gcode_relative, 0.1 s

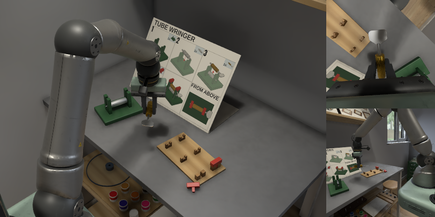R 497 182 983, 0 0 -100, -67 74 0, 21. Camera -186 -593 1823, 54 56 -63, 72 -70 0

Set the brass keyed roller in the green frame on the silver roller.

G91 G1 X0.7 Y23.4 Z3.4 A-0.4 B0.0 C-6.8 S0.0
